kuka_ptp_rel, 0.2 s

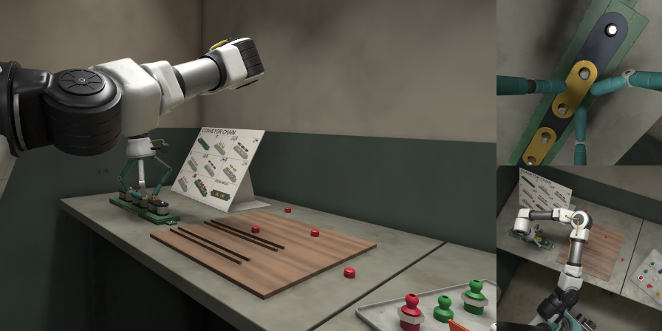R joints -42 122 41 103 -79 77 104, 512 -343 29, 1 -12 -99, -36 93 -12, 30, tips 0 -23 167, 17 12 166, -17 12 165. Torso joints 257. Base. Camera -530 -242 285, 92 -37 -13, -37 -93 2

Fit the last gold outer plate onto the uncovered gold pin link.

GRIP(27.3)
SET_thumb({thumb_x 0.0, thumb_y -3.5, thumb_z 1.1})
SET_index({index_x -0.6, index_y 2.0, index_z 0.4})
SET_middle({middle_x -0.3, middle_y 1.3, middle_z 0.6})
